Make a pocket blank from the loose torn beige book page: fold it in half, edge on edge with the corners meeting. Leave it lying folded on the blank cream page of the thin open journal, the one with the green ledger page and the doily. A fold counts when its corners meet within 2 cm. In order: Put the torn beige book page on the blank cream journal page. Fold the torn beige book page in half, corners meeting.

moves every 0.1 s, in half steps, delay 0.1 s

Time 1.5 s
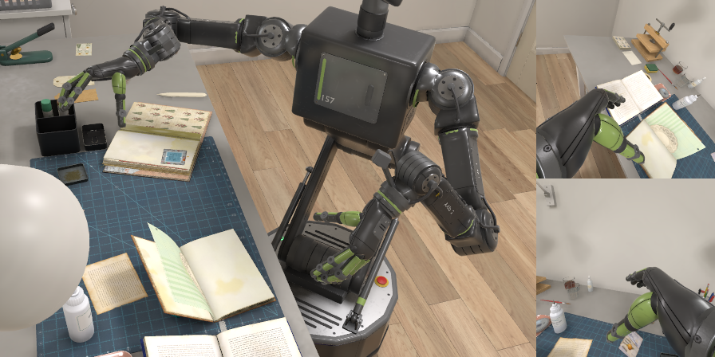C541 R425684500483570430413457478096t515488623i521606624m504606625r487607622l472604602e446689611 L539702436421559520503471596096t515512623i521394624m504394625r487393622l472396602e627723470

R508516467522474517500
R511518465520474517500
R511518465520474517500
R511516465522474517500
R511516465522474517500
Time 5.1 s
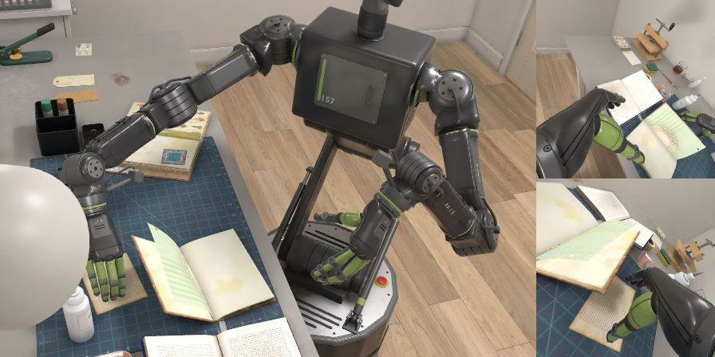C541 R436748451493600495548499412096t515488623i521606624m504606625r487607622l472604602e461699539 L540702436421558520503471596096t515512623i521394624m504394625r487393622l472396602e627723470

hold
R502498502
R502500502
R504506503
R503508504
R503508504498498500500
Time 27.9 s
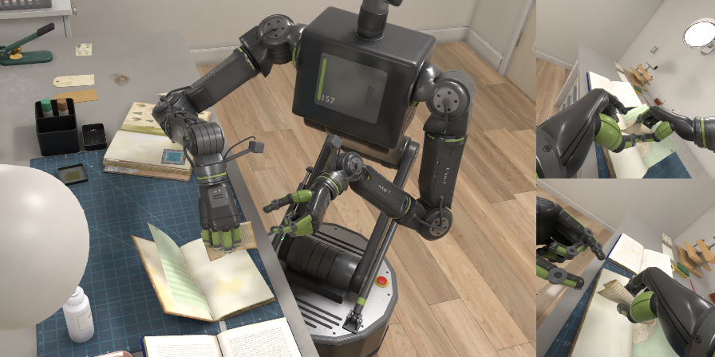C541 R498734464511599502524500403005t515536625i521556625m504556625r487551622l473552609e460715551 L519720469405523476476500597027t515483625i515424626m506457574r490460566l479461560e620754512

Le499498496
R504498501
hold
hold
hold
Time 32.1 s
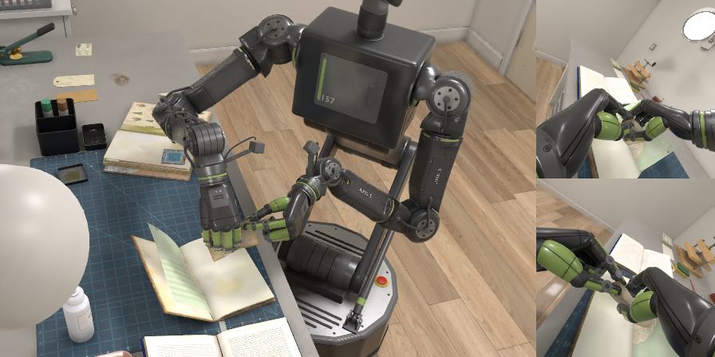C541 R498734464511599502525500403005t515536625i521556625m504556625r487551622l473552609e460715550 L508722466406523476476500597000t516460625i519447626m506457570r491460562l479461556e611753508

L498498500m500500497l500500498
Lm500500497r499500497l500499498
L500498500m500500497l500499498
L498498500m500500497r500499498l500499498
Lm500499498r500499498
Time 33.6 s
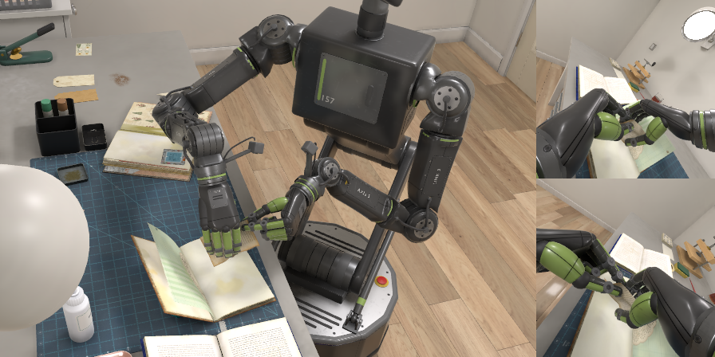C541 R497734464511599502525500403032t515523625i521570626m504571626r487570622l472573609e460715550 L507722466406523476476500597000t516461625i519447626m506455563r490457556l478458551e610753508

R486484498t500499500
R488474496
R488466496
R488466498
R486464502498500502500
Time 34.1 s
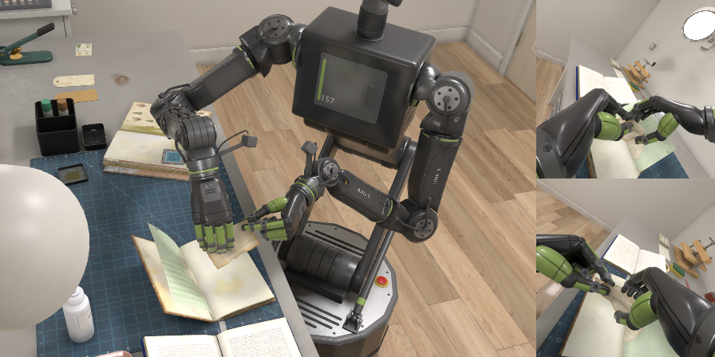C541 R493728463511599502525500403036t515521625i521572626m504572626r487573621l472575609e459712549 L507722466406523476476500597000t516461625i519447626m506455563r490457556l478458551e610753508

R485462510496500501500
R480460526487498504500 L502498500510498503500e496494487
R476460541479498505500 L504498499525494507500e490488472
R474462555475498507500 L504498497535492509500e484484468
R475464563473498508500 L505498495535492507500
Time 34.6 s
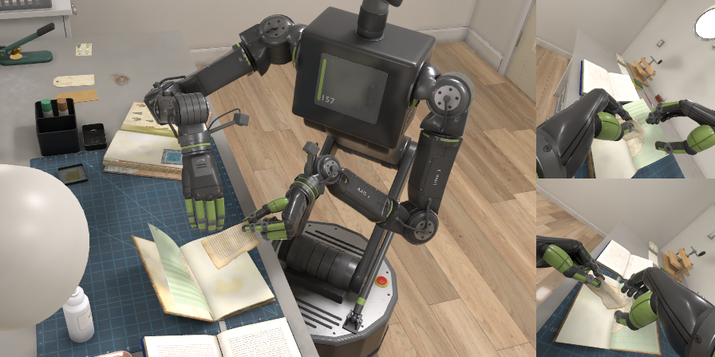C541 R487718469507599491526489404036t515521625i521572626m504572626r487573621l472575609e455709555 L507722465405522476473488596000t516461625i519447626m506455563r490457556l478458551e609752505

R475464565470498510500 L505496495535490507500e471496504
R475466565471496508500 L505498495535490509500
R484476546479498505500 L505498495535492509500e471498508
R496490518 L505502495535492509500e479492491
R502496500 L505504493537490509500e480490487
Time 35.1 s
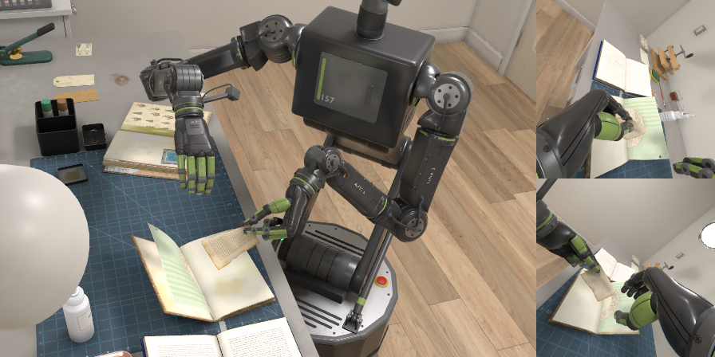C541 R481710483501595468529469409036t515521625i521572626m504572626r487573621l472575609e448710579 L508723464405522476468455583000t515460625i519447626m506455563r490457556l478458551e603750505

L505506493537490507500e478496499
L504508497535492507500
L504508499535492509500e481498508
L504510499535492509500e491494493
L506512497535492507500e494492485
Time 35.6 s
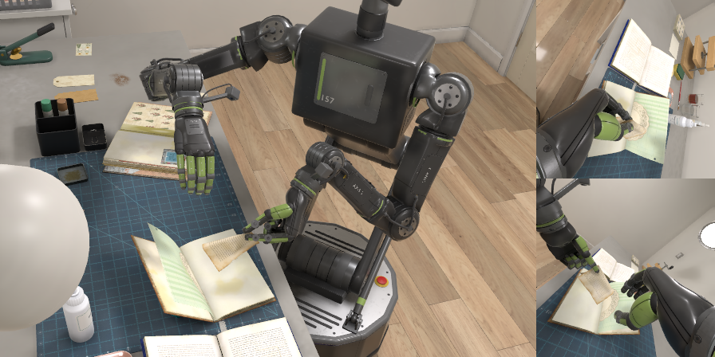C541 R481710482501595468529469409036t515521625i521572626m504572626r487573621l472575609e448710579 L509725463406523476467427560000t515460625i519447626m506455563r490457556l478458551e597749505

L507512495535492507500e498492482
L506514497535492509500e495494491
L506512497535490509500e497494492
L504512499535492507500e497494490
L504512497535492507500e495496493
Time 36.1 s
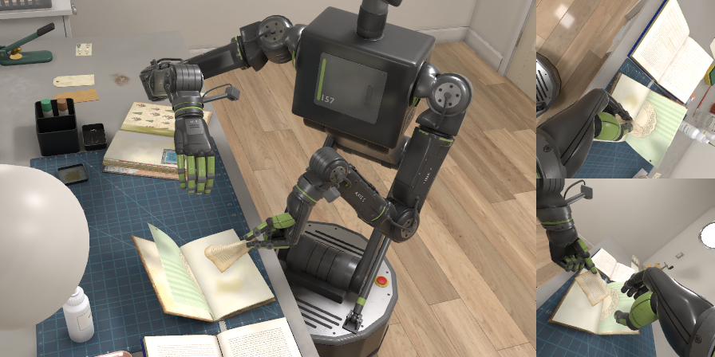C541 R481710482501595468529469409036t515521625i521572626m504572626r487573621l472575609e448710579 L510729461406523475470409530000t514460625i519447626m506455563r490457556l478458551e596747502

L506514497537492509500e501496490
L506512497537492509500e503496492
L506514497535492507500e496498503
L504508499526494505500e491502509
L502502500e496502503
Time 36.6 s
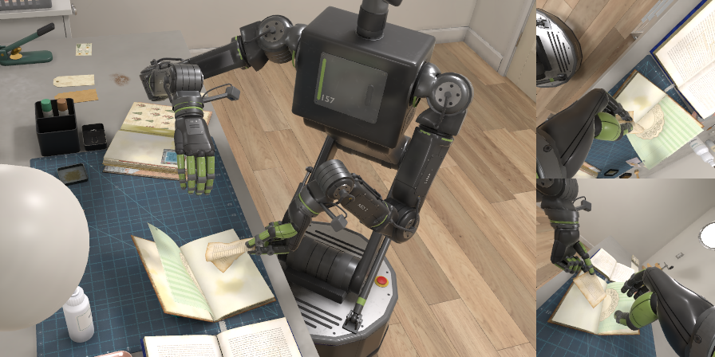C541 R481710482501595468529469409036t515521625i521572626m504572626r487573621l472575609e448709579 L511733461406525476476403496000t513460625i519447626m506455563r490457556l478458551e596746501

hold
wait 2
Ri500501500
Rt500495501i500507501m500504500r500498499
Rt500484502i501518502m501513502r501484491l502492498
Rt500474500i502524500m501524501r502471473l506472486
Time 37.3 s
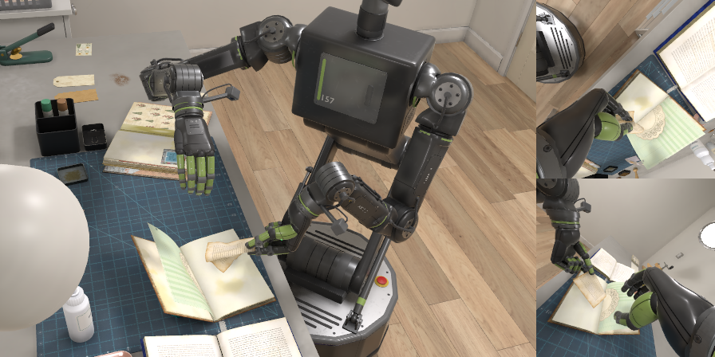C541 R481710482501595468529469409043t515518625i521577627m504575626r487571620l472575609e448710579 L510733461406524476476403494000t513460625i519447626m506455563r490457556l478458551e595747501

Rt500474497i502522498m502527499r502472456l507465467
Rt500483497i501515497m502520498r502486457l504477456
Rr501497478l501493468
Rl500500488
Rm500501500r500500498l500500498
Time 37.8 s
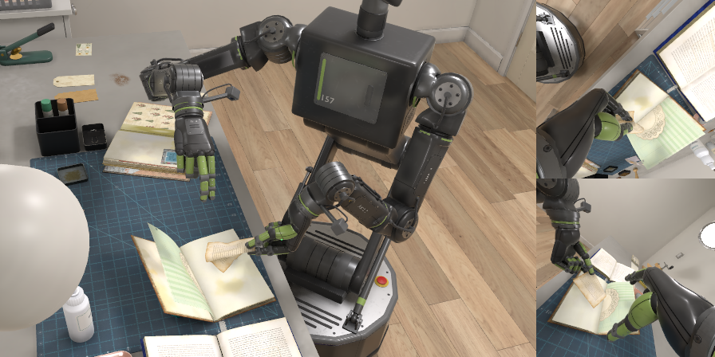C541 R481710482501595468529469409096t515488623i523605625m507606625r490539569l479538563e448710579 L511733461406524476476403494000t513460625i519447626m506455563r490457556l478458551e595747501

R502494502500500498500t500507501i500492501m500492500r500501497l500501497 L504492501
R498484502498502484500t500516501i500488501m500488500l500501497 L508472501e498490482
R492474503498504469500t500515501i500488500m500489500 L512450502
R491472505501504464500t500512500i500490500m500488500 L512442500500500502500
R491472505501504466500t500513500i500489500m500488500 L514442500499504506500
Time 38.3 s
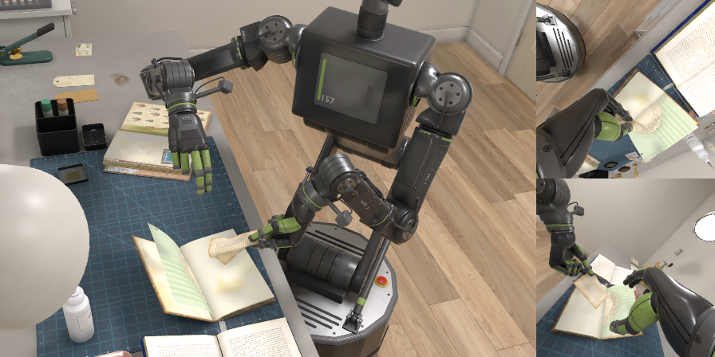C541 R480707483515593467522465409074t515504624i523591625m507594625r490540566l479539560e448710581 L512726461406524476476403494000t513460625i519447626m506455563r490457556l478458551e594745498

R492472503499504466500t500512500i500489500m500488500 L518442500496510514500
R494472503499504464500t500505500i500490500m500489500 L520440501491516521500e514496484
R494472503499504464500t500503500i500496500m500495500 L520444499489520525500e533498478
R494474503501504466500t500502500i500497500m500496500 L522450499488520527500e548500476
R494474503501504466500t500503499m500498499r500500499l500500499 L520454499488522529500e553502479
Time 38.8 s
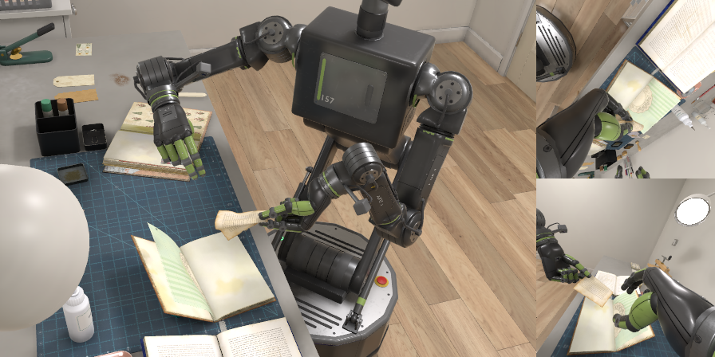C541 R478700483544583466505460409047t515515625i523578626m507578626r490540566l479539560e449711583 L516711461401507487492400503000t513460625i519447626m506455563r490457556l478458551e596742493

R494474503499506464500t500500499m500499500 L520456501488522531500e555502481
R494474503499506464500t500501500l501500500 L520454501488522531500e544502488
R496474503501504466500l500500501 L518456500488522529500e544498488
R494474503501504466500r500500501 L518456498488522529500e542496487
R496474503499504464500 L518456498488522529500e527498494
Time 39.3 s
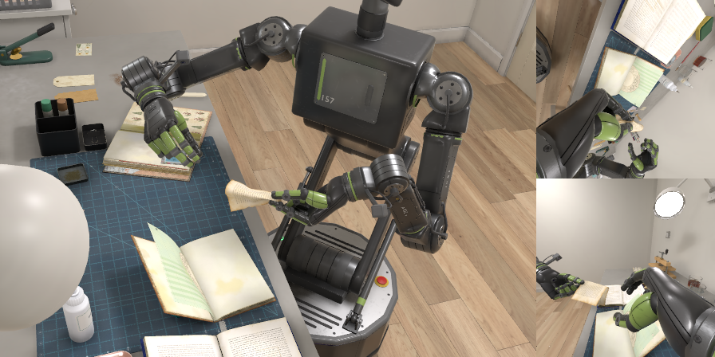C541 R477692484567565463488461409044t515518624i523576626m507577625r490540566l479539560e450714585 L520698462402481508520403513000t513460624i519447626m506455563r490457556l478458551e609742489

R497476504499504464500 L518456498488522529500
R497478504499504466500 L516460500490518527500
R500478502501504466500 L510476499494510515500
R504478501501504464500 L504492501497504506500
R510480497499504464500
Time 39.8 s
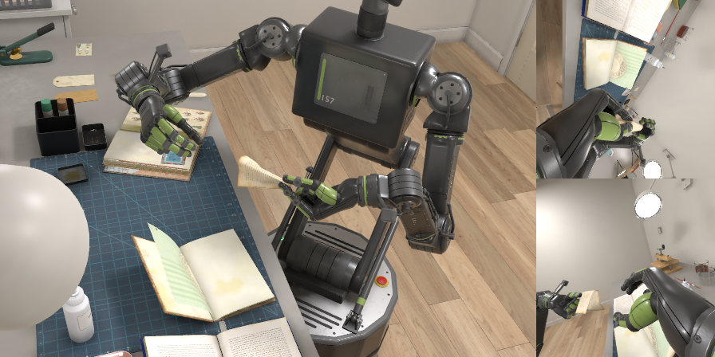C541 R476686484583539460472468410043t515518624i523576626m507577625r490540566l478539560e452719586 L524688462410464525541410516000t513459624i519447626m506455563r490457556l478458551e612742488

R521488493498504467500
R539500483499504480500
R554512475501502490500
R558518473
R549516478
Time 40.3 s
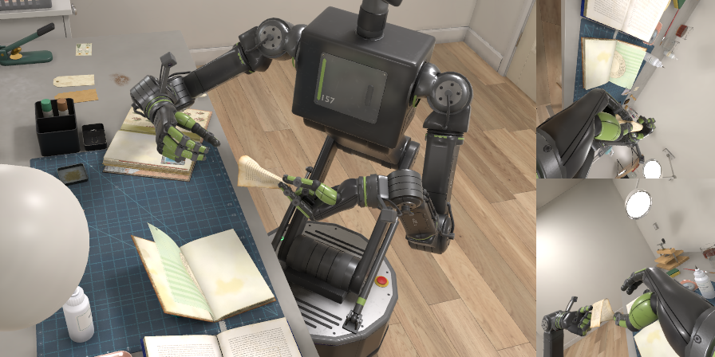C541 R485685480588521457463475411043t515518624i523576626m507577625r490540566l478539560e456724585 L524688462410463525541410516000t513459624i519447626m506455563r490457556l478458551e612742488

R530508488
hold
hold
hold
hold
R510508497506502497500i500499500m500499500
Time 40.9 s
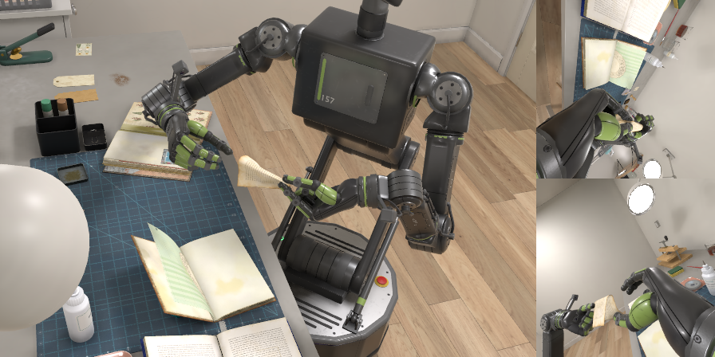C541 R490687477588521457463475411043t515518624i523576626m507577625r490540566l478539560e457725583 L524689462410463525541410516000t513459624i519447626m506455563r490457556l478458551e612742488

R519518492513504494500t500505499i500497499m500497499r500500498l501500499
R528522490513504494500t500503500i501496500m500496500r499500500l501500500
R530520488513502494500t500503500i500498500m500498500r500500499l500500499
R534514486t500498500i500501500m500501500r500500501l500500501
R534508486504502499500t500504500i500498500m500498500r500500499l500500499
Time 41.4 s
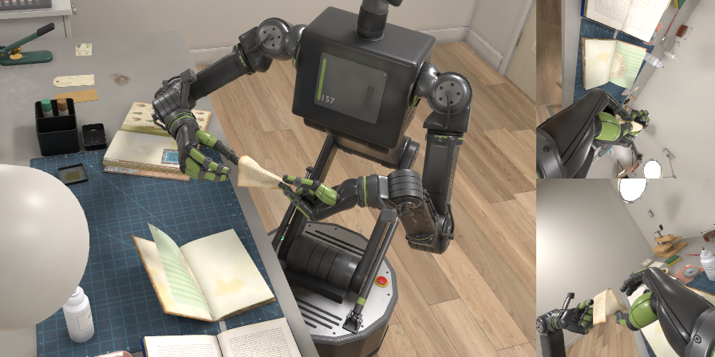C541 R496692475588521457460486410037t515521624i524573625m506573625r490540566l479539559e457725583 L524689462410463525541410516000t513459624i519447626m506455563r490457556l478458551e612742488

R532504488t500499500i501500500m499500500r500500501l501500500
R525502491502500500500t500503500i500498500m500498500r500500499l500500499
R517500494t500499500i499500500m500499500r500500501l500500501
Ri499500500m501500500
Rm500501500
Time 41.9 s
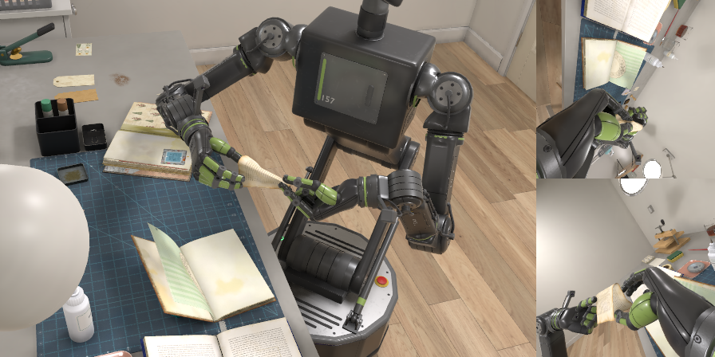C541 R502694472588521458459488409034t515522624i523572625m506572625r490540566l479539560e458726579 L524689462410463525541410516000t513459624i519447626m506455563r490457556l478458551e612742488

Ri501500500
Rt500504500i501495500m500495500
R500500502506502497500m500495500
R500500502513506492500t500504500i500495500m500495500
R502498500519506491500t500503500i500495500m500495500
R502498498524506489500t500503500i500495500m500495500
R500498498526506487500t500503500i500495500m500495500
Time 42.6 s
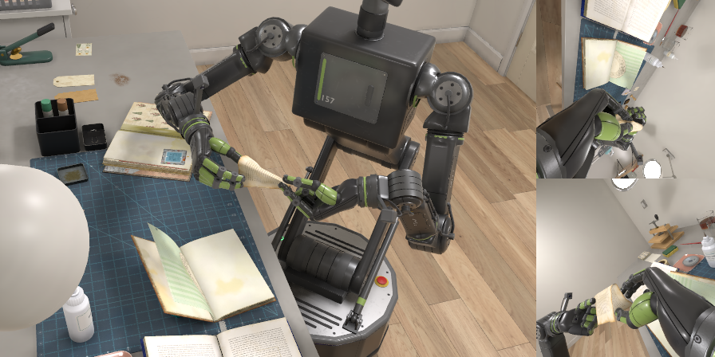C541 R502694472588521457456498410025t515526624i524566625m506566625r490540566l479539560e457725578 L524689462410463525541410516000t513459624i519447626m506455563r490457556l478458551e612742488

R500500500528506488500t500503500i500495500m500495500
R500498500528506486500t500504500i500495500m500495500
R500496498528506486500i500495500m500495500
R501498496530506488500t500504500i500494500m500495500
R501498496528506488500t500504500i500494500m500495500
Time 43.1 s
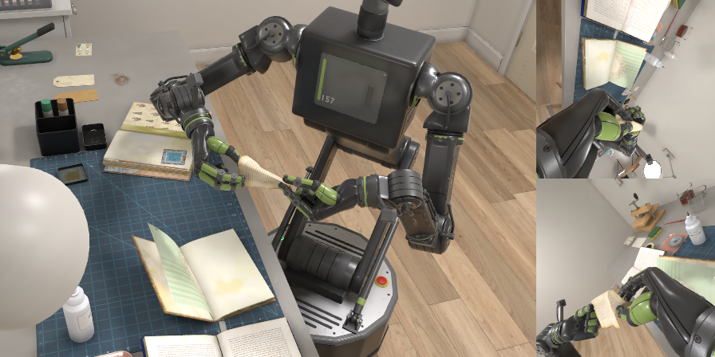C541 R501694471588521457453526416012t515531624i524558626m506558625r490540566l479539560e455721574 L524689462410463525541410516000t513459624i519447626m506455563r490457556l478458551e612742488

R501498496526506487500t500504500i500494500m500495500
R500498498524506489500t499504500i500494499m500495500
R502496500515504494500t499504500i499494498m500494499
Rt500504500m500494500
Rt500505500
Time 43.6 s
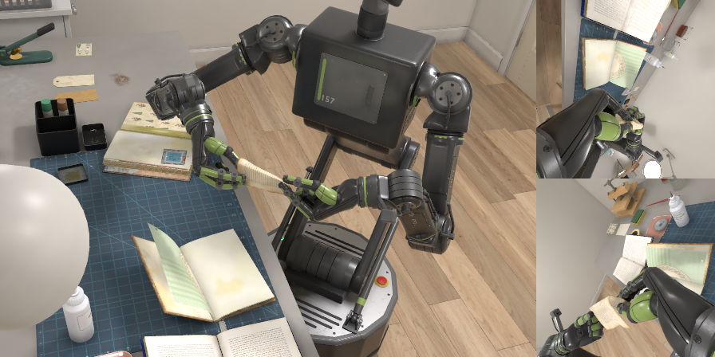C541 R501694470588521457452549427000t515536624i524549625m507550626r490540566l479539560e453716569 L524689462410463525541410516000t513459624i519447626m506455563r490457556l478458551e612742488

Rt500507500
Rt501506498i499500500m499497498l500500499
Rt501511497i498496499m499495497r500500498l500500498
Rt501515495i498494498m499492496r500500497l501500497
Ri498493498r500500497
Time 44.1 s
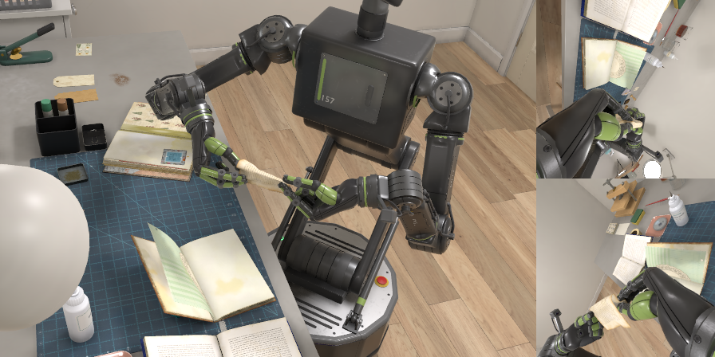C541 R501694470588521457452549427000t515537625i524550625m506548626r490540566l478539559e453716569 L524689462410463525541410516000t513459624i519447626m506455563r490457556l478458551e612742488

Rt502516495m499493496r500500497l501501497
Rr500500497
Rr500500497l500500498
Rl500500498
R502498500494498503500t501510496i500500499m499499497r500501500l500500499
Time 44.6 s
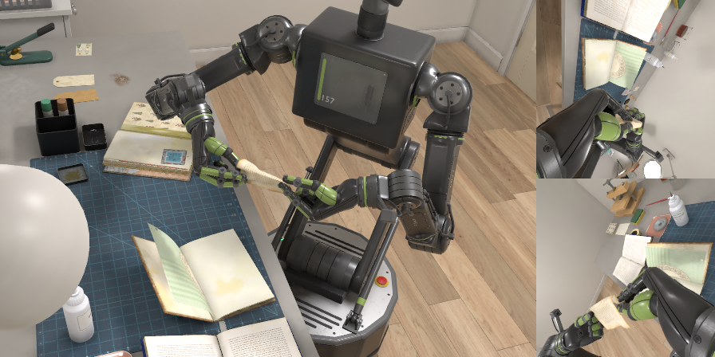C541 R501694470588521457452549427000t515536626i523548625m507548626r490540561l479540555e453716569 L524689462410463525541410516000t513459624i519447626m506455563r490457556l478458551e612742488

R502498500487496506500t501498498i501512501m500511499r500500502l500500502
R504498503479494509500t501489499i502520501m500519500l501498503
R503496506474494513500t500485500i500520500m500520500r500500502l500499505
R505496509472494514500t500489500i499512499m499512500r500500502
R505498507470494514500t500496500r500500502l500500502
